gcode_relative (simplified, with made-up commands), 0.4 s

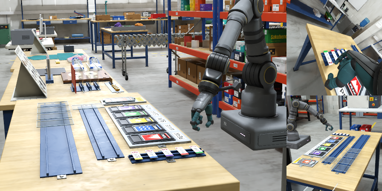R 393 284 48, -5 3 -100, 86 50 -3, 20, tips 13 16 90, 14 61 91, 5 37 62. Base. Camera 849 1494 423, -21 -96 -20, -97 22 -2

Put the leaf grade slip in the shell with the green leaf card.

G91 G1 X23.2 Y28.4 Z-11.0 A-1.0 B-1.4 C-15.1 S19.1
M100 (thumb) 0.2 1.5 0.0
M100 (index) 0.4 0.2 0.0
M100 (middle) -0.1 -0.1 1.2
